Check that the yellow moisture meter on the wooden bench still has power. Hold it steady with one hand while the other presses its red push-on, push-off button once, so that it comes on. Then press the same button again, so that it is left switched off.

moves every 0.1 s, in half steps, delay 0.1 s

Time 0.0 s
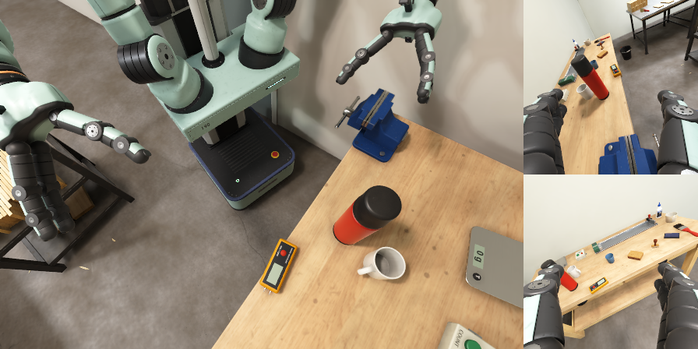C564 R432577284560543432420535451152t500408677i515590678m485590678e391514413 L561601355456547423427531561152t500592677i515409678m485409678e546520467

hold
R502504498500496502500t500504500i500497500m500497500 L495500497502502498500t500496500i500504500m500504500
R509510496497490504500t500507500i500493500m500493500 L488502489507504495500t500493500i500508500m500508500
R516520489494480507500t500510500i500490500m500490500 L476502479512510492500t500490500i500510500m500510500
R526530483491472513500t500510500i500490500m500490500 L464502468517514487500t500490500i500510500m500510500
R533538478491466514500t500509500i500490500m500490500 L455504460520516484500t500491500i500510500m500510500
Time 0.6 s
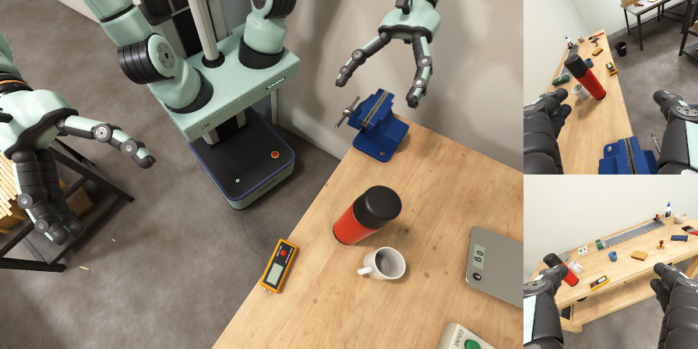C564 R435580282565544437424530442141t500417677i515581679m485581679e389514409 L557602352454553429431530566141t500583677i515419678m485419678e546520465

R537540479491464514500t500507499i500490499m500490499 L450504455520518482500t500493500i500510500m500510500
R537542477491466513500t500506499i500490499m500490499 L450506453520516484500t500494500i500510500m500510500
R537542477491466513500t500506500i500490500m500490500 L450508453517512487500t500494500i500511500m500511500
R537542477491464513500t500507500i500490500m500490500 L448510453516506491500t500493500i500511500m500511500
R539540477491464513500t500508500i500494500m500495500 L448510455516502493500t500493500i500511500m500511500
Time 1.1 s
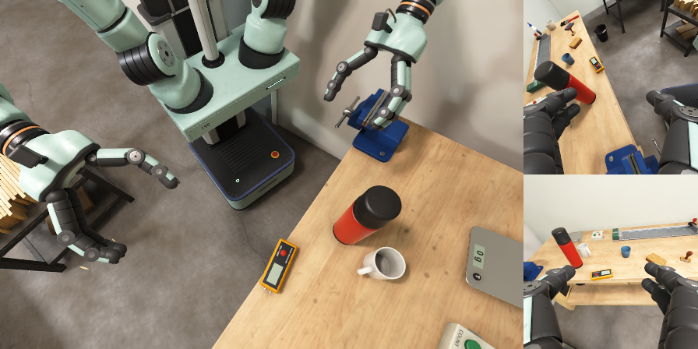C564 R445591277576548457444515418114t500429677i515565678m485565678e384514387 L544604340454571446445526580114t500571677i515435678m485435678e545520455

R540540475491466513500t500508500i500495500m500495500 L450510453515500497500t500492500i500511500m500511500
R540540475489466512500t500500501i500499500m500499500 L452512454513496498500t500492500i500511500m500511500
R542542476489464512500t500502501i500493500m500493500 L455516452512494502500t500491500i500511500m500511500
R539542477489464512500t500499500i500499500m500499500 L455516452509492506500t500491500i500512500m500512500
R540542475490466510500t500504499 L457518452509490508500t500491500i500512500m500512500
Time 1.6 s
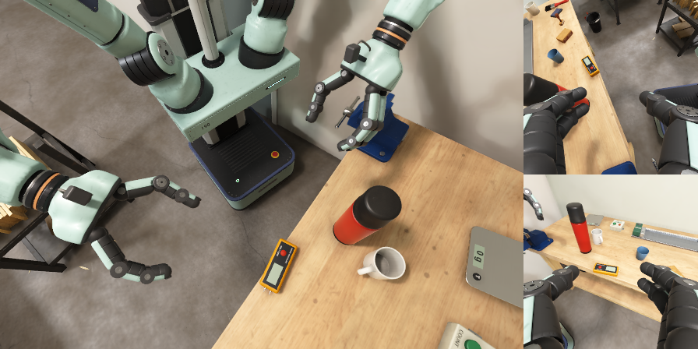C564 R456603271581555479474502404100t500435677i515557678m485558678e386519363 L530608328456578455444516581085t500559677i515452678m485452678e542521441

R541540478490466510500t500504499i500499500m500499500 L457520452509488508500t500491500i500512500m500512500
R541540478490466510500t500510500i500493500m500493500 L457520451507488507500t500491500i500512500m500512500
R539540477490466510500t500502500i500501500m500501500 L459522451507488507500t500490500i500512500m500512500
R540540475490466510500 L461522451505488507500t500489500i500512500m500512500
R541542478488464510500m500504500 L463524450505488507500t500489500i500511500m500511500
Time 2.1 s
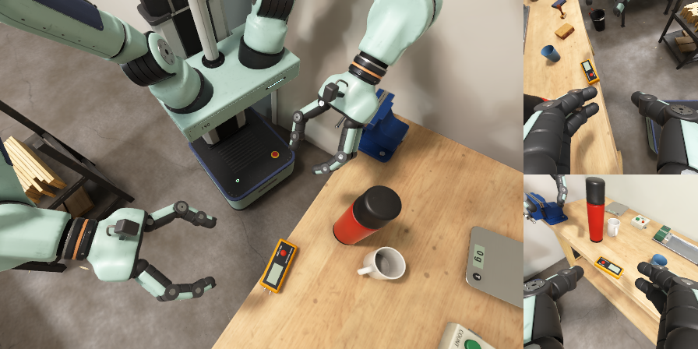C564 R466614265579562500506492401092t500442677i515556678m485556678e391528343 L519613314456578456435505575052t500545677i515470678m485470678e539524427

R541542478488464510500 L466526448505490507500t500489500i500506500m500506500
R541542478490466510500 L465530450503490505500t500489500i500506500m500506500
R541542480490466510500 L468530449504490503500t500489500i500505500m500505500
R540544482488464508500 L469530449504488503500t500489500
R540544482488464508500 L473534450502488502500t500493499
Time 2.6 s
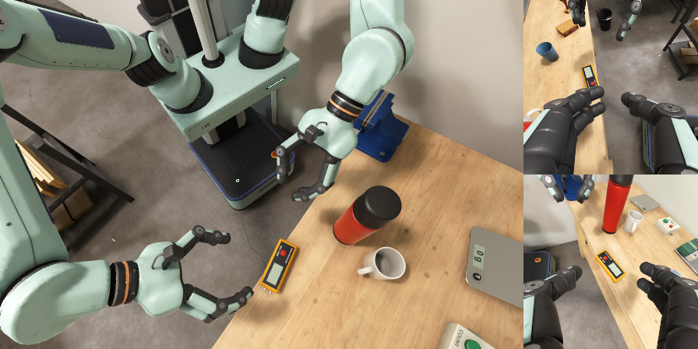C564 R477625260570569518540484410096t500440677i515559678m485558678e400540325 L510621300456578456428498569024t500528677i515481679m485481679e535529413

R540546484490464508500 L475536450502488502500t500493500
R540546486490464508500 L478536449502486502500t500497499i500502499m500502499
R540548486488464508500 L482538447502486500500t500495498i500504498m500504498
R537548487488464508500 L484540450500486500500t500499500i500500499m500500499
R539548489488464508500 L488542451500484502500i500499501m500499501
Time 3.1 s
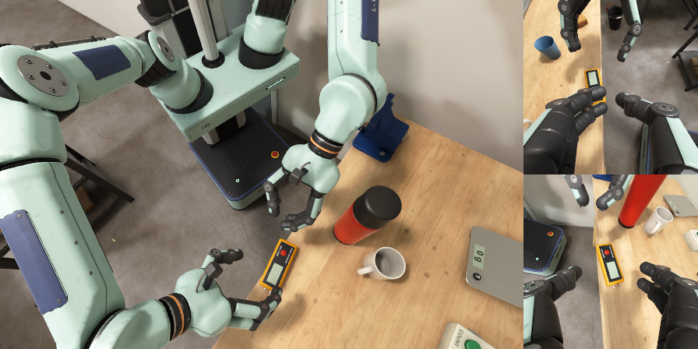C564 R487638256555576533569480431096t500440677i515559678m485558678e414556311 L504631286460579453420496560012t500519676i515484677m485484677e529536400

R534544493490468508500 L491540455500484502500i500498501m500498501
R527538495491472506500 L493534464500488502500
R519526498493478505500 L497522475498492500500
R513516498495484503500 L499514484498494500500
R506510499495492503500 L500508492
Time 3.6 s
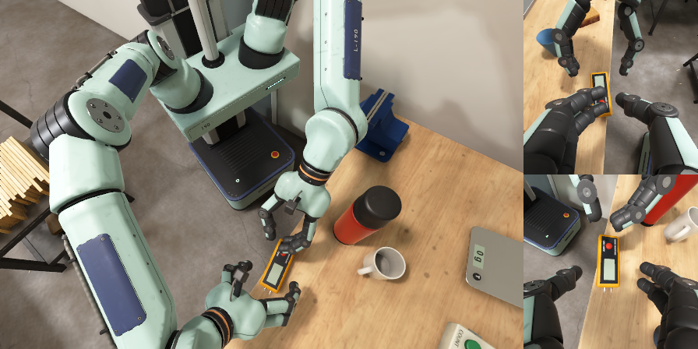C564 R494648254541582540586480453096t500440677i515559678m485558678e427570305 L502640276465578449414495551015t500519677i515482678m485483678e524544391

L501504496500498500500
R500498500500500500500
hold
R500500500
Rt500501500i500499500 L500498502
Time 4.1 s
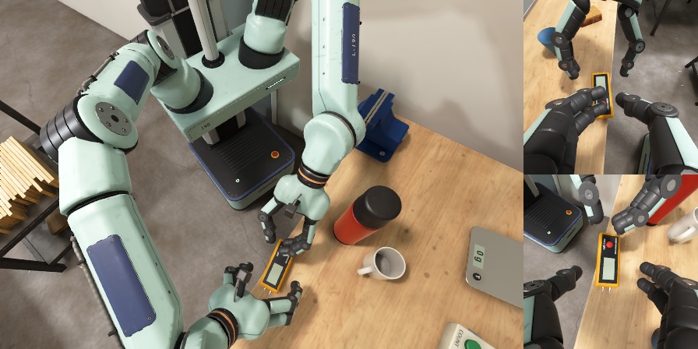C564 R495649254539583540587480455096t500440677i515559678m485558678e429572304 L502641275465578448413494550015t500519677i515482678m485483678e523545390

R504506503t500505500i500496500m500496500 L498500500
R507518504t500508500i500493500m500493500 L497504495
R509528504t500511500i500490500m500490500 L494510491
R507532504t500509500i500489500m500489500 L493514486
R505530505t500509500i500488500m500488500 L493516486498500500500
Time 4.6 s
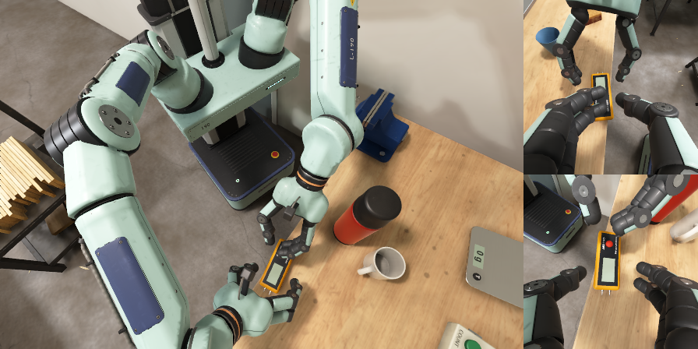C564 R496654255539583540587480455079t500449677i515551678m485551678e430573304 L501642274465578448413494550015t500519677i515482678m485483678e523546389

R504526503t500509500i500488500m500488500 L494520489
R502518502t500511500i500488500m500488500 L495522493
R502512500t500501500i500499500m500499500 L497520495
R500506500t500505499i500496499m500496499 L499514496
Rt500511498i500492499m500492499 L500512500
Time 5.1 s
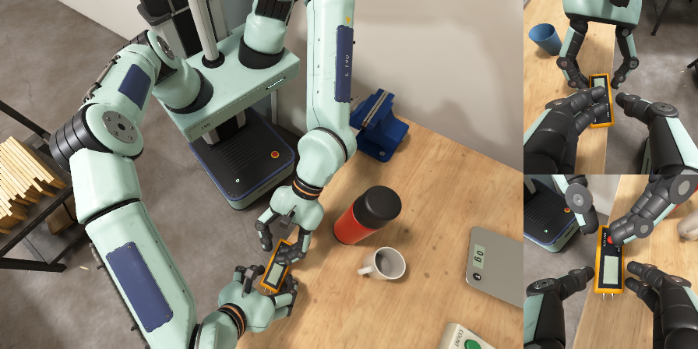C564 R497659255539583540587480455055t500460677i515537678m485537678e430575303 L500647272465578448413495550015t500519677i515482678m485483678e523549386

R500500500t500516497i500488498m500488498
Rt500513497 L500502500
Rt500512497i500493498m500486497
Rt500510498i500495499m500489498
Rt500507499i500497500m500491499
Rt500506499 L500506500
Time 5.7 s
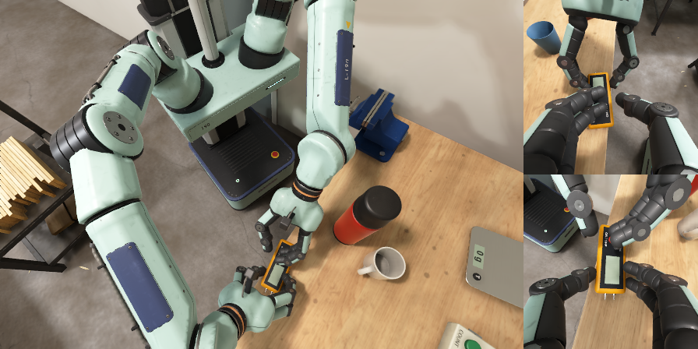C564 R497659255539583540587480455045t500465676i515530677m485536678e430575303 L500648271465578448413495550015t500519677i515482678m485483678e523550385

Rt500506499i500498500m500492499 L502514498
Rt500505499i500499500m500493499 L504522499
Rt500504499i500501500m500494499 L502524500
Rt500503499 L500522500e501510494
Rt500502499m500495499 L500522502e499510494
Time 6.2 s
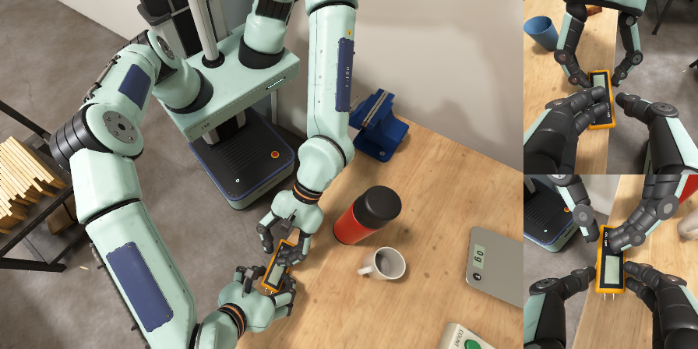C564 R497659255539583540587480455046t500465677i515530677m485536678e430575303 L500652271466578447413496550014t500519677i515482678m485484677e524552384

R500500500500498500500i500501500 L499514504502500502500m500498502e499504496
Rt500503500m500494499 L497500504m500497502e498498502
Rt500505499i500499500m500493499 L497490504m500496503
R500500500t500506499 L498480502m500496502
L500478500
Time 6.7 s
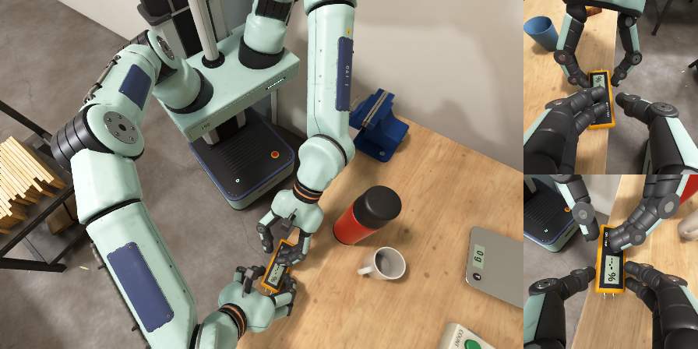C564 R497659255539583540587480456046t500464677i515530678m485535678e430575303 L500651271465578447413495550015t500519677i515482678m485482679e523552384

L500486500m500500499
Rt500504499m500494499 Lm500501499
hold
Rt500503499i500501500m500495499
L500506500
L500514500
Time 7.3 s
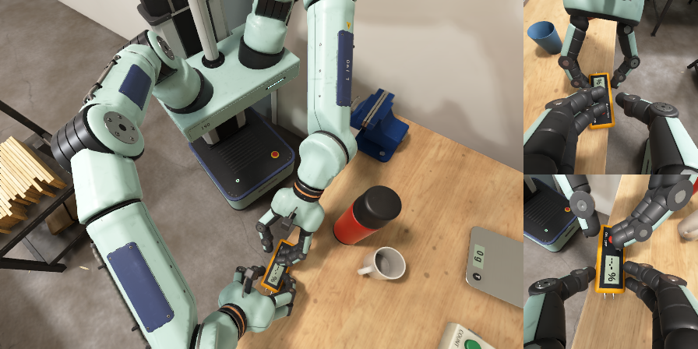C564 R497659255539583540588480456046t500464676i515530677m485535678e430576303 L500649271465577447413494550015t500519677i515482678m485482678e523551385

Rt500504500m500494499 L500522500
Rt500505499i500499500m500493499 L500524502
Rt500506499 L500522502
L498522502
Rt500505499m500494499 L497514504
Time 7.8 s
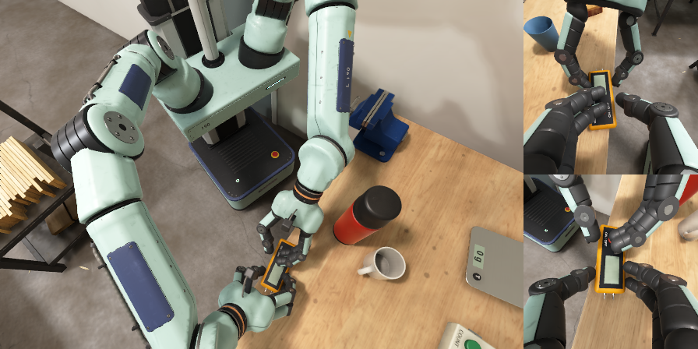C564 R497659255539583540588480456046t500464677i515530677m485535678e431576303 L500652271465577447413495549014t500519677i515482678m485483677e524552384

Rt500504499 L497502504
Ri500501500m500495499 L497490504m500498502
Rt500503499 L500480502
L500478500m500500501
Lm500501500
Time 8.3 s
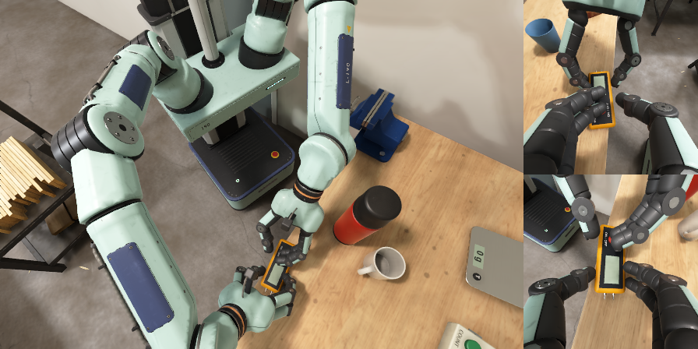C564 R497659255539583540588480456046t500464676i515530677m485535678e430576303 L500649271465577447413495550015t500519677i515482678m485481679e523551385

Rt500505500m500494499
Rt500506499i500499500m500493499 L500500500
hold
Rt500502499m500497499 L500494500t500503500i500496500m500497500
Rt500499500i500501500m500499500 L500486500t500507500i500493500m500493500
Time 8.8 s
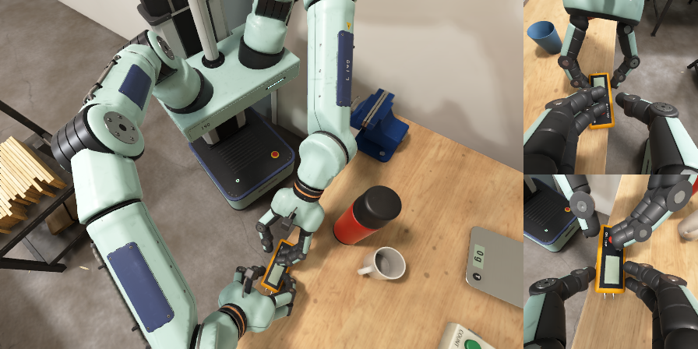C564 R497659255539583540588480456046t500464677i515530677m485535678e431576303 L500649271465578447413494550015t500519677i515482678m485482679e523551385

Rm500501500 L500474500t500510500i500490500m500490500
Rt500499500i500502500 L502464500t500511500i500489500m500489500
R500496500t500499500i500502500m500501500 L502454500t500511500i500488500m500489500
R500488500t500498500i500503500m500502500 L502448500t500511500i500488500m500489500
R500470502498500500500t500494500i500506500m500505500 L502448500t500511500i500488500m500488500
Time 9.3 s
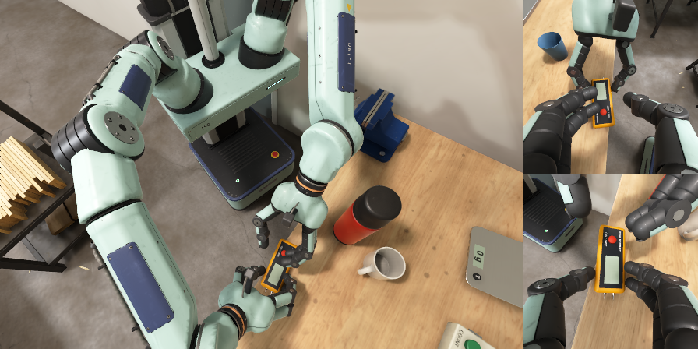C564 R497659255539583540588480456050t500462677i515532678m485537678e431576303 L500639271465577447413494550044t500534677i515468678m485468679e521547387

R500450502496500497500t500491500i500511500m500508500 L504448501t500511500i500489500m500488500
R498432500496500497500t500489500i500514501m500510500 L504446501t500511500i500489500m500488500
R495422497496500497500t500489500i500514501m500511500 L505446503t500509500i500491500m500490500
R493420496496500497500t500489500i500513500m500511500 L507454504i500494500
R493424496495500497500t500489500i500512500m500511500 L506460501
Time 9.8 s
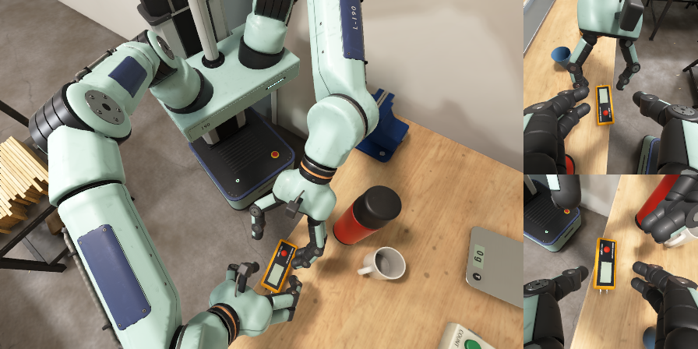C564 R496643255541583537587477456077t500449677i515548679m485549679e428568306 L502626272465577447413494549076t500550677i515452678m485451679e519542391

R494440499i500509500 L502472500
R494460499498500500500 L502482500
R496478497 L502490500
hold
hold
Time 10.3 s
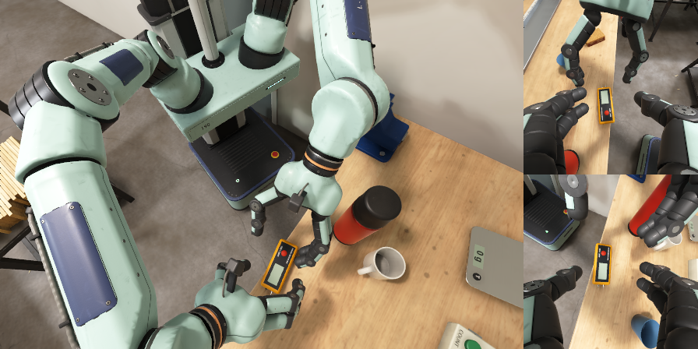C564 R495631254542584535587475457096t500440677i515558679m485558679e427561309 L502620272465578447413494550079t500551677i515450678m485449679e519540393

hold
hold
hold
hold
hold
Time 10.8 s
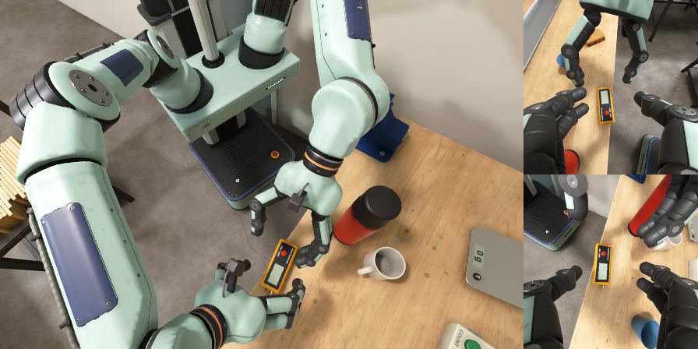C564 R495631254542584535587475457096t500440677i515558679m485558679e427561309 L502620272465577447413494550079t500551677i515450678m485449679e519540393

hold
hold
hold
hold
hold
